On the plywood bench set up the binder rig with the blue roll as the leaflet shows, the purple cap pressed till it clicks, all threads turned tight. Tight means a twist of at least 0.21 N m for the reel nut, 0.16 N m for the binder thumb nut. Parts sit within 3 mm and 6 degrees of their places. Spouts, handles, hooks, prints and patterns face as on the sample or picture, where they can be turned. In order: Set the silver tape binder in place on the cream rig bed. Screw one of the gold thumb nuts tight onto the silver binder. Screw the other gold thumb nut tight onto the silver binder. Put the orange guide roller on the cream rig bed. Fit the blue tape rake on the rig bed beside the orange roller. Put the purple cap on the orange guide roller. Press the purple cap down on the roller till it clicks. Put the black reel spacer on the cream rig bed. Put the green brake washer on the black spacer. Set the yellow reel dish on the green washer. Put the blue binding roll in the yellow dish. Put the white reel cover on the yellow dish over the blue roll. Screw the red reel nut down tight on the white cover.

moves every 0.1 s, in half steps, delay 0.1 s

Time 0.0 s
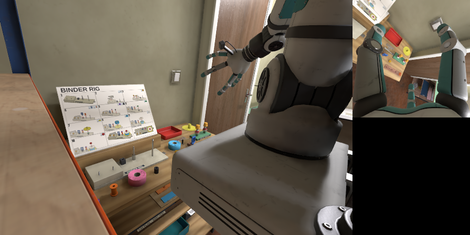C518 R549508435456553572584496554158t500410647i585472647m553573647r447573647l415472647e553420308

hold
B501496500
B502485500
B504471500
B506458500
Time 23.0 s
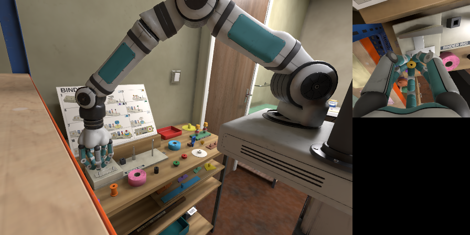C518 R435593376500600500591500459017t500482646i517494646m510513647r491512646l485495647e512462369

hold
hold
hold
hold
R502506500
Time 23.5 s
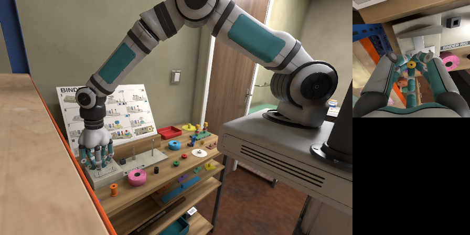C518 R435593377500600500591500459017t500482646i517494646m510513647r491512646l485495647e512462369

R502514500
R502516502t500513493i483508490m491483489r509486490l519502490
R502512502
R504512501
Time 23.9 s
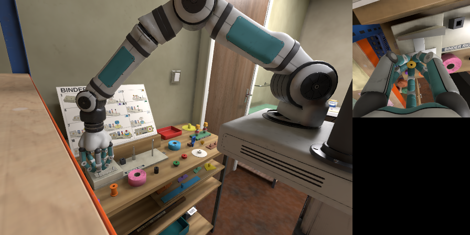C518 R435596377500600500591500459017t500482646i517494646m510513647r491512646l485495647e511464370

R504510499
R502504498
hold
hold
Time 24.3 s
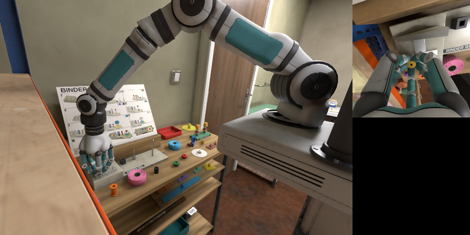C518 R435598377500600500591500459016t500482646i517494646m510513647r491512646l485495647e510466370

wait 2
R502500500
R502504500500504500500
R502502500500524500500i482507489m492483489r509487490l519503489
R502498500500550500500
R502498500500576500500
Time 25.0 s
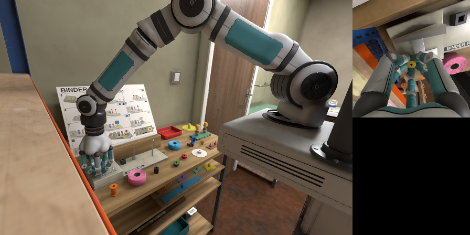C518 R435599377500600500585500448016t500482646i517494646m510513647r491512646l485495647e510466370

R502498502500594500500
R502498502500600500500
R502498502500602500500
R504498502500602500500
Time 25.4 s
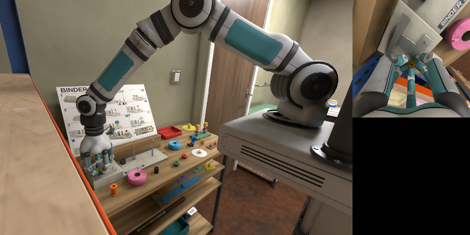C518 R435599377500600500531500405016t500482646i517494646m510512647r491512646l485495647e509466370

R504498502500602500500
R504498501500602500500
R504498501500602500500
R504498501500602500500
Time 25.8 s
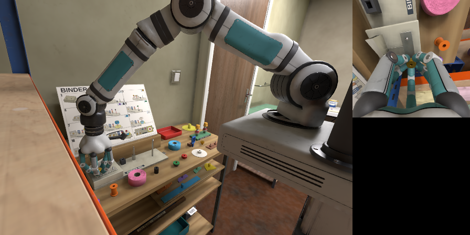C518 R434599377500600500456500410016t500482646i517494646m510512647r491512646l485495647e509466370

R506498501500602500500
R506498501500602500500
R504498499500602500500t501514492m491484489r508487491l519502489
R504498499500602500500
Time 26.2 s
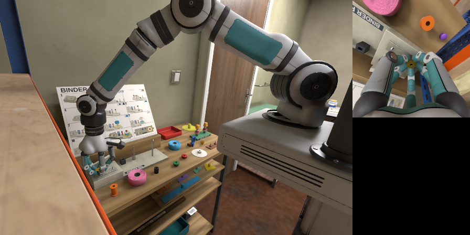C518 R434599377500600500405500467017t500482646i517494646m510513647r491512646l485495647e509466370

R504498499500602500500
R504498499500602500500
R504498499500602500500
R504498499498602500500
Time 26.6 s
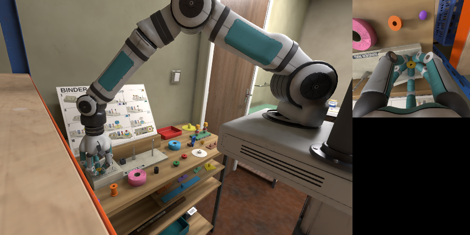C518 R435599378500600500410500543017t500482646i517494646m510513647r491512646l485495647e509466370

R504498497498602500500
R502498496500602500500
R502498496500602500500
R502498498500602500500t501513492i482508488
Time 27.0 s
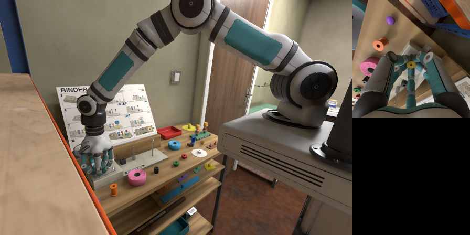C518 R435599378501600500466500594017t500483646i517494646m510513647r491512646l485495647e509467370

R502498498500602500500
R500498498500602502500
R500498498500602502500
R500498498500602500500t501511494i485506491m493485491r507489493l517502491
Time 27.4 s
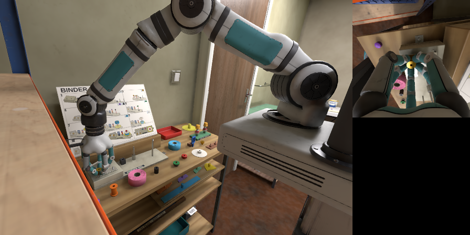C518 R435599377500600500542500591017t500483646i516495646m509513647r490512646l485495647e509467370

R500498498500602500500t500505498i494503497m497494497r503495497l507501497
R500498498502602500500t500499500i500500501m501500500r500501500l499500500
R500498500502588500500i501500500
R502498500500570502500m500500499r499500500
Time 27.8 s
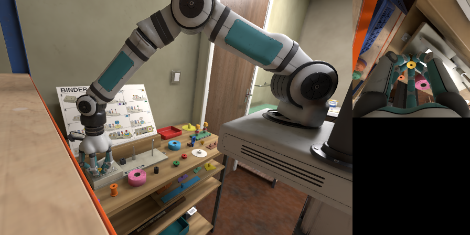C518 R435599377501600500593499537020t500482646i518494647m510515647r490514647l483496648e509467370

R502500500500526502500t500499499i501500499m500500499r499500499l500499499
R502498500500476500500t500498499i502500499m501501499r498500499l499498499
R502498500500438500500t500498500m501501500
R502498500500412500500m501501500r499501500l499498500
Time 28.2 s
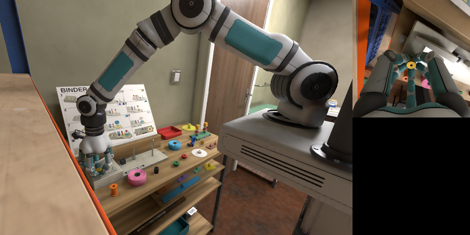C518 R435599377500600500595500532023t500480645i519494646m511516647r488515646l482495647e509467370

R502498498500400500500t500500501i500500501l499500500
R502496498500398500500t500501500
R504498501500398500500i499500500r501500500
R504498501500398500500
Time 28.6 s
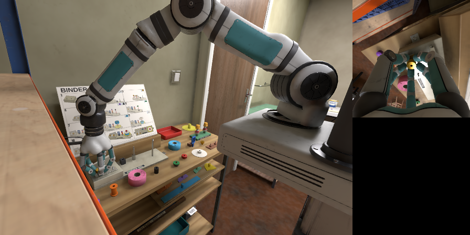C518 R435599377500600500548500588024t500480646i520494647m512516647r488516646l481494647e509467370

R502498500498398500500
R502496500498398500500t500499500i501500500m501501500r499501500l498499500
R502498500500398502500
R504498501500398502500t500499501
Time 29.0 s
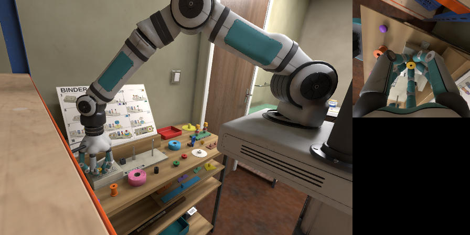C518 R435599377500600500472500596024t500480646i519494646m512517647r488516646l480494647e509467370

R504498501500398500500
R502496500500398500500
R502496498500398500500r500501500
R502498498500400500500
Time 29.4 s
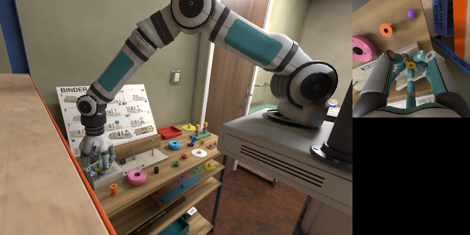C518 R435599377500600500413500549026t500479647i520494646m512517647r487517646l479493647e509467370

R502498500500400500500
R504498501500398500500
R504498501500398500500
R502498500500398500500t500499500
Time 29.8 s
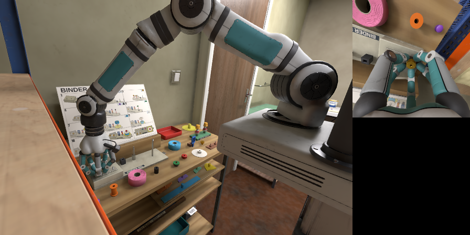C518 R435599377500600500403500474027t500479647i520494646m512517647r487517646l479493647e509467370

R502498500500398500500
R502498498500398502500
R504496499500398502500
R504496501500398500500
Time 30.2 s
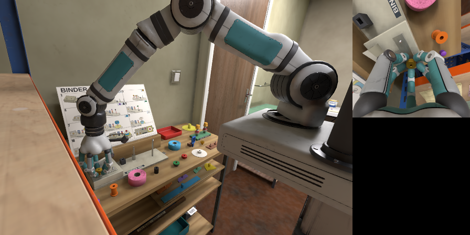C518 R435599377500600500449500414027t500478647i520494646m512517647r487517646l479493647e509467370

R502498500500398500500
R502498500500398500500
R502498500500398500500
R502498500500398500500
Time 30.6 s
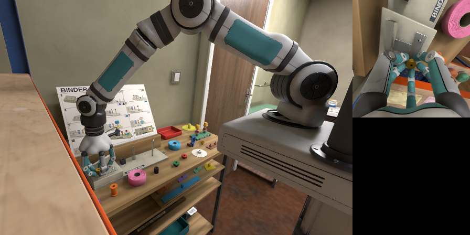C518 R435599377500600500524500403027t500478647i520494646m512517647r487517646l479493647e509467370

R504498501500398502500
R504496499500400502500t500501500m500499500l501500500
R502496500500412500500t500504500i497501501m497496500r502497501l504501500
R502498500500432500500t500505500i496501501l505502500
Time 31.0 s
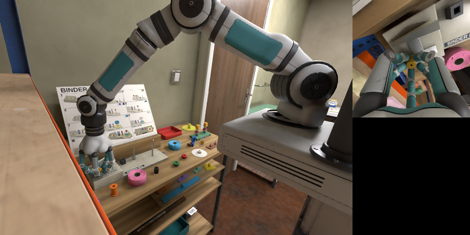C518 R435599377500600500584500446027t500478647i520494646m512517647r488517646l479493647e509466370

R502498500500458500500t500505500i496501500m497496500r503496500l505502500
Rt500505500i494502500m500499500r504495500l506502500
Rt500501500i498500499m499498499r501498499l502501499
Rt500505497i491503495m494491495r505492495l509503495
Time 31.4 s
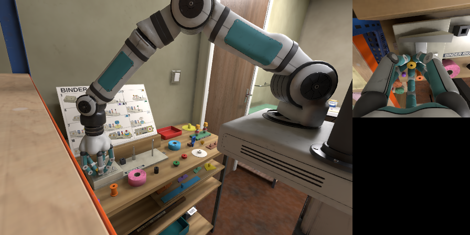C518 R435599377501600500595499470020t500483648i517495648m510516648r490515648l483495648e509467370

Rt500510493i484505490m490485490r509487490l515505490
R504498501500516502500t500513492i480506488m488482488r512484488l519506488
R504498501500540502500i481506489m489483488r511485489
R502496500500568500500i482507489
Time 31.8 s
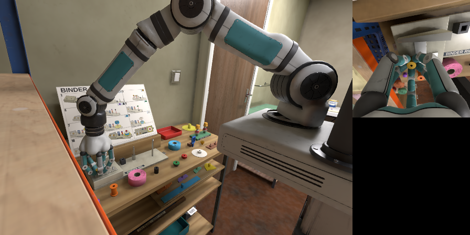C518 R435599377500600500592500461017t500484646i516494647m509514647r491514646l484495647e509467370

R502496500500588500500
R502496498500598500500
R502496498500602500500
R502496500500602500500
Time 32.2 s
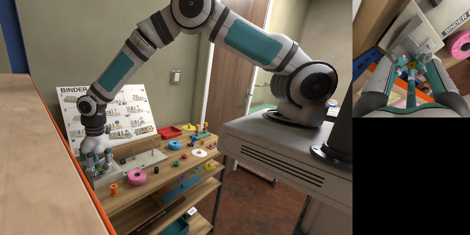C518 R435599377500600500548500412017t500484646i516494647m509514647r491514646l485494647e509467370

R502496500500602500500
R502496498500602500500
R502496498500602500500
R502496498500602500500
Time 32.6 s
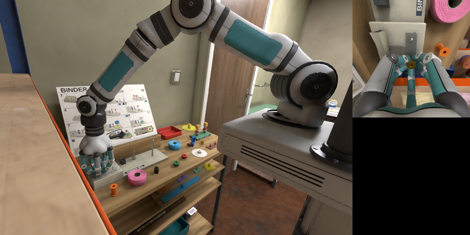C518 R435599377500600500473500404017t500484646i516494647m509514647r491513646l485494647e509467370

R502496498500602500500
R502496498500602500500
R502496500500602500500i483508489m490484489r509485490l517507489
R502496500500602500500
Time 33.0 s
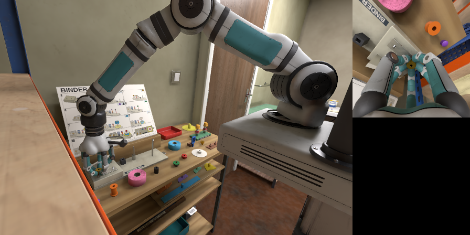C518 R435599377500600500413500451017t500484646i516494647m509514647r491513646l484494647e509467370

R502496498500602500500
R502496498500602500500
R502496498500602500500
R502496498500602500500
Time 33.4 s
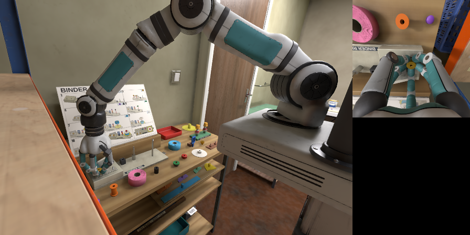C518 R435599377501600500403501526017t500484646i516495647m509514647r490513646l484495647e509467370

R502496500500602500500
R502496500500602500500
R502496498502602502500
R502496498502602502500
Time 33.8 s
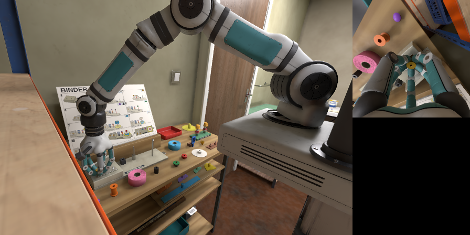C518 R435599377501600500449500586017t500484646i516495647m509514647r490513646l484495647e509467370

R502496500500602500500
R502496500498602500500
R502496500500602500500
R502496500500602500500
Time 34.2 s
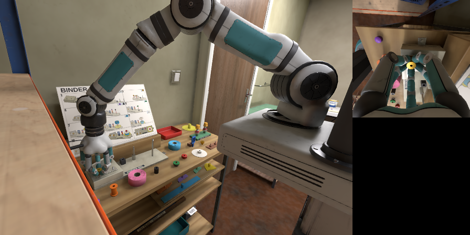C518 R435599377500600500524500597017t500484646i516495647m509514647r490513646l484495647e509467370

R502496498500602500500t500511494i485508490m491485490r509486491l516506490
R502496498500602502500t500505497i493504496m496493496r504494496l508503496
R502496500500602500500t500499500i500499500m500499500r500499500l499500500
R502496500500588500500m501500500r499500500
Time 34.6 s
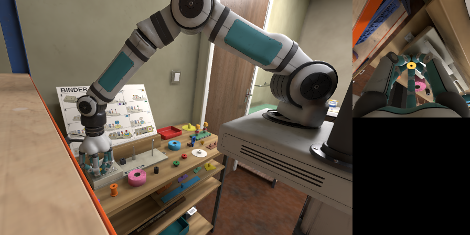C518 R435599377500600500585500552018t500483646i516495647m510515647r490514647l484495647e509467370

R502498500502568500500t500499500i501500500r499500500
R504498499500526500500m500501499r499500499l500499499
R504498499500476500500t500498499i502500499m500501499r499501499l499499499
R504498501500436500500t500497500i503500499m501502499r498502499l497499500
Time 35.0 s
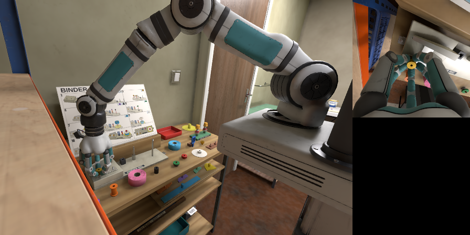C518 R435599377500600500598500520022t500482646i518494647m511516647r489515647l482494647e509467370

R502498500500412500500
R502498500500402500500t500499500i501500500m501501500r499501500
R504498501500398500500i501500500
R504498501500398500500
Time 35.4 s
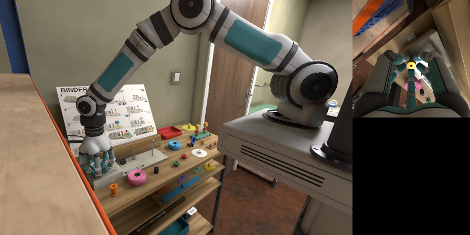C518 R435599377500600500564500576026t500479646i520494646m512517646r487517646l480494647e509467370

R502496500500398500500m501500500
R502496498500398500500t500499501
R502498498498398500500
R504498501498398500500
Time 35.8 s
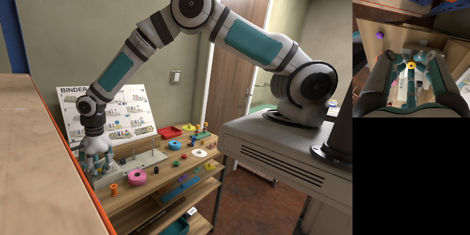C518 R435599377500600500492500600026t500479646i521494646m512517646r487517646l480494647e509467370

R504498502500398500500
R502498500500398502500
R502498498500398500500
R502496500500398500500
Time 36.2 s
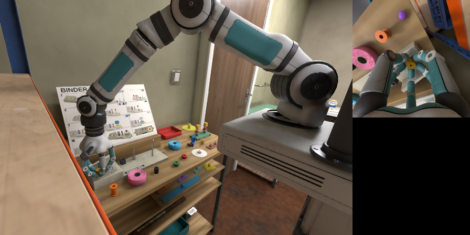C518 R435599377500600500424500565027t500478647i521494646m513517646r487517646l480494647e509467370

R502496500500398500500
R504498501500398500500
R504498499500398500500
R502498498500398500500
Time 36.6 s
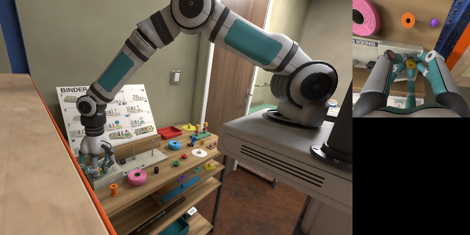C518 R435599377500600500400500493027t500478647i521494646m513517646r487517646l480494647e509467370

R502496500500398500500
R502498500500400500500
R502498500500400500500
R504498501500398500500
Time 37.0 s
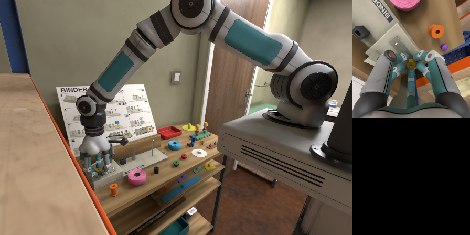C518 R435599377500600500433500426027t500478647i521494646m513517646r487517646l480494647e509467370

R504496501500398500500
R502496500500398500500
R502498498500398500500
R502498498500398502500
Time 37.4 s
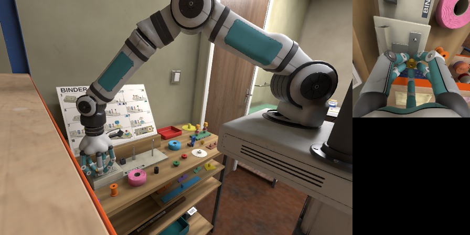C518 R435599377500600500505500400027t500478647i521494646m513517646r487517646l480494647e509467370

R504498501500398502500
R504498501500398500500
R502498500500398500500t500501500l501500500
R502496500500412500500t500505500i497501500m498497500r502497500l505501500
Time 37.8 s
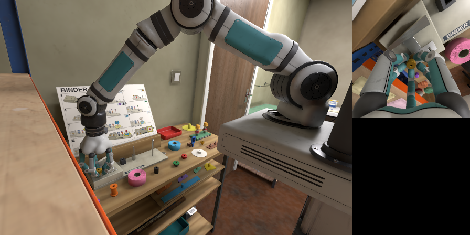C518 R435599377500600500573500432027t500478647i521494646m513517646r487517646l480494647e509467370

R502496500500432500500t500505500i496501500m497496500r503497500l505502500
R502498500500458500500t500506499r503497500l506502499
Rt500506499i496501500m497496500r503496500l506502499
Rt500502499i498500499m499497499r502498499l503501498
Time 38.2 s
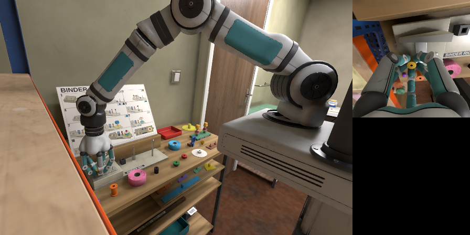C518 R434599377500600500595500470020t500483647i518494647m511515647r489515647l484494647e509467370

Rt500506496i492503495m494491494r506492494l510503494
Rt500511493i485505491m490486490r510487490l516506490
R504498501500516500500t500513493i483505490m489484489r511485489l518507489
R504496501500540500500t500513493r510486490
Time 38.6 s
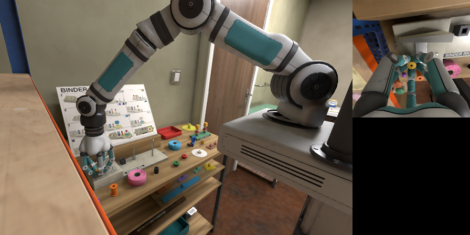C518 R435599377500600500595500468018t500484646i516495646m510514646r490514646l485494646e509467370

R504496501500568500500
R504496499500590500500i485506491
R504496499500598500500
R504496499500600500500
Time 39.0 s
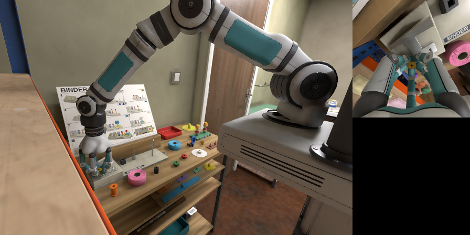C518 R435599377500600500563500423017t500484646i516494646m510514646r490514646l485495646e509467370

R504496499500602500500
R504496499500602500500
R502496498500602500500
R502496498500602500500
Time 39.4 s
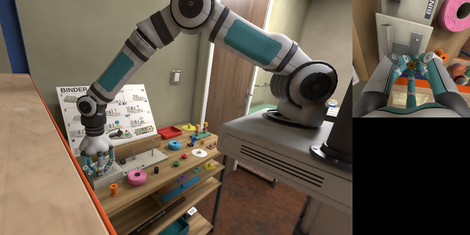C518 R435599377500600500491500400017t500484646i516494646m510514646r490514646l485495646e509467370

R502496498500602500500i485507491r509486490
R502496498500602500500
R502496498500602500500
R502496498500602500500
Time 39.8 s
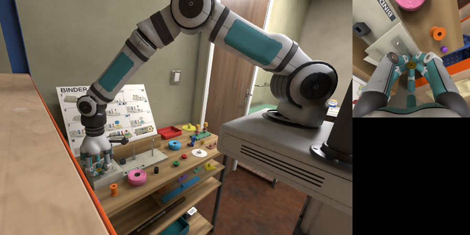C518 R435599377500600500424500435017t500484646i516495646m510514646r490514646l485495646e509467370

R502496498500602500500
R502496498500602500500
R502496498500602500500
R502496498500602500500
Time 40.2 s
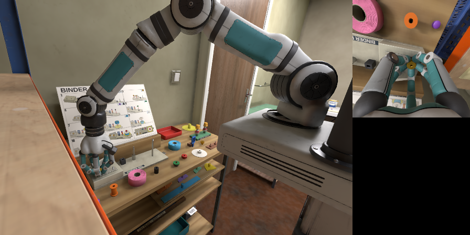C518 R435599377500600500400500507017t500484646i516495646m510514646r490514646l485495646e509467370

R502496498500602500500
R502496500500602502500
R502496500500602502500
R502496500500602500500
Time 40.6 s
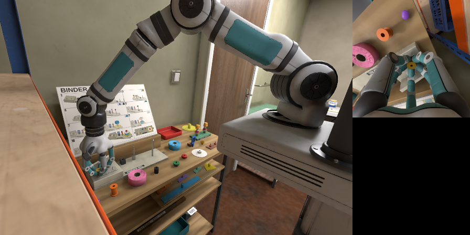C518 R435599377500600500434500575017t500484646i516495646m510514646r490514646l485495646e509467370

R502496500500602500500
R502496500500602500500
R502496500500602500500
R502496500500602500500i486507491m490484489r509485490l517508489
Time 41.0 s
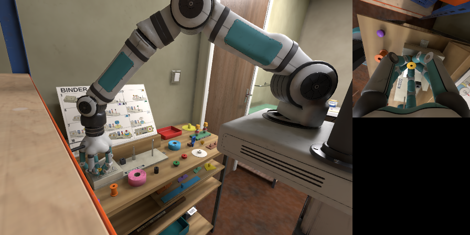C518 R435599377500600500505500600017t500484646i516495646m510514646r490514646l485495646e509467370

R502496500500602500500
R502496500500602500500
R502496500502602500500
R502496500502600500500
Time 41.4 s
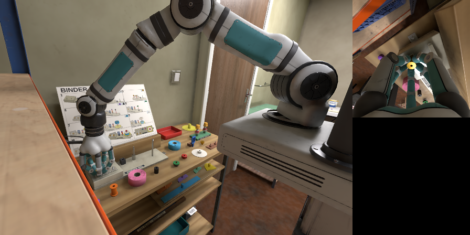C518 R435599377501600500574500567017t500484646i516495646m510514646r490514646l485495646e509467370

R504496501500588502500
R504496501500570502500
R504496501500542500500
hold
